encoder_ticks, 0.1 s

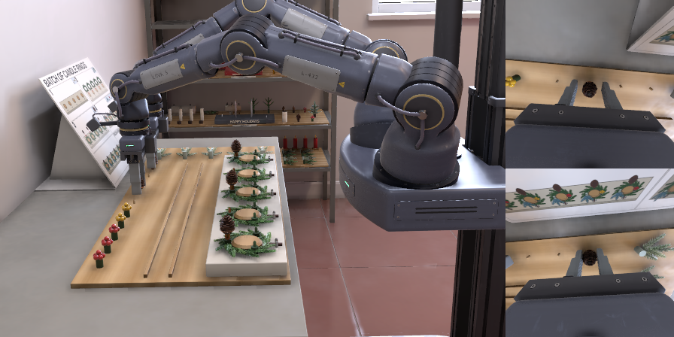R joints 5 62 4 58 -26 62 10, 631 -233 30, 0 0 -100, 0 -100 0, 26. L joints -21 81 1 35 -21 72 29, 632 -42 30, -1 0 -100, 0 -100 0, 46. Torso joints 452. Base. Camera 373 1280 459, 0 -96 -29, -100 0 -2
2103,2753,2088,2707,1748,2749,2162,26,1808,2975,2064,2448,1810,2869,2381,46,452,0,0,2048

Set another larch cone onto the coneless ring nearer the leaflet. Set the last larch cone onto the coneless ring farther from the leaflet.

2103,2753,2088,2706,1748,2749,2162,20,1808,2975,2064,2448,1810,2869,2381,20,452,0,0,2048
